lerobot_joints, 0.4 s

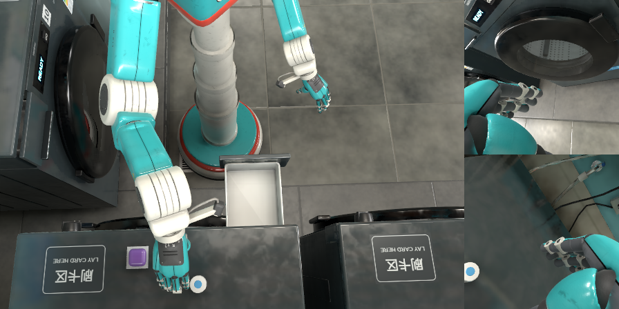R joints 35 46 9 79 19 -86 24, 370 -432 1153, 3 -3 -100, 71 -70 4, 63, tips 10 -8 81, 14 69 82, 3 70 83, -8 70 80, -19 69 68. L joints 4 4 -31 70 -22 -40 45, 299 55 864, 0 0 -100, -100 0 0, 63, tips 10 8 81, 14 -69 82, 3 -70 83, -8 -70 80, -19 -69 68. Torso joints 560. Camera 423 -383 1775, -18 20 -96, 73 68 1
{"right_j1.pos": 34.7, "right_j2.pos": 46.1, "right_j3.pos": 9.0, "right_j4.pos": 79.1, "right_j5.pos": 18.9, "right_j6.pos": -85.5, "right_j7.pos": 24.0, "right_grip.pos": 100, "right_thumb_x.pos": 9.8, "right_thumb_y.pos": -7.7, "right_thumb_z.pos": 81.3, "right_index_x.pos": 13.9, "right_index_y.pos": 69.4, "right_index_z.pos": 82.1, "right_middle_x.pos": 2.6, "right_middle_y.pos": 69.8, "right_middle_z.pos": 82.7, "right_ring_x.pos": -8.3, "right_ring_y.pos": 70.1, "right_ring_z.pos": 80.3, "right_little_x.pos": -18.6, "right_little_y.pos": 68.7, "right_little_z.pos": 67.6, "left_j1.pos": 4.3, "left_j2.pos": 4.0, "left_j3.pos": -31.3, "left_j4.pos": 69.5, "left_j5.pos": -21.8, "left_j6.pos": -40.1, "left_j7.pos": 45.5, "left_grip.pos": 100, "left_thumb_x.pos": 9.9, "left_thumb_y.pos": 7.6, "left_thumb_z.pos": 81.3, "left_index_x.pos": 13.9, "left_index_y.pos": -69.4, "left_index_z.pos": 82.1, "left_middle_x.pos": 2.7, "left_middle_y.pos": -69.7, "left_middle_z.pos": 82.7, "left_ring_x.pos": -8.3, "left_ring_y.pos": -70.3, "left_ring_z.pos": 80.2, "left_little_x.pos": -18.6, "left_little_y.pos": -68.6, "left_little_z.pos": 67.6, "t1.pos": 560.2}

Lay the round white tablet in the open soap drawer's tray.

{"right_j1.pos": 35.0, "right_j2.pos": 46.1, "right_j3.pos": 10.0, "right_j4.pos": 80.2, "right_j5.pos": 18.8, "right_j6.pos": -86.6, "right_j7.pos": 23.6, "right_grip.pos": 100, "right_thumb_x.pos": 9.8, "right_thumb_y.pos": -7.6, "right_thumb_z.pos": 81.3, "right_index_x.pos": 13.9, "right_index_y.pos": 69.4, "right_index_z.pos": 82.1, "right_middle_x.pos": 2.6, "right_middle_y.pos": 69.8, "right_middle_z.pos": 82.7, "right_ring_x.pos": -8.3, "right_ring_y.pos": 70.0, "right_ring_z.pos": 80.3, "right_little_x.pos": -18.6, "right_little_y.pos": 68.6, "right_little_z.pos": 67.6, "left_j1.pos": 3.9, "left_j2.pos": 4.4, "left_j3.pos": -31.2, "left_j4.pos": 72.0, "left_j5.pos": -21.3, "left_j6.pos": -41.4, "left_j7.pos": 44.7, "left_grip.pos": 100, "left_thumb_x.pos": 9.9, "left_thumb_y.pos": 7.6, "left_thumb_z.pos": 81.3, "left_index_x.pos": 13.9, "left_index_y.pos": -69.4, "left_index_z.pos": 82.1, "left_middle_x.pos": 2.7, "left_middle_y.pos": -69.7, "left_middle_z.pos": 82.7, "left_ring_x.pos": -8.3, "left_ring_y.pos": -70.3, "left_ring_z.pos": 80.2, "left_little_x.pos": -18.6, "left_little_y.pos": -68.6, "left_little_z.pos": 67.6, "t1.pos": 517.7}
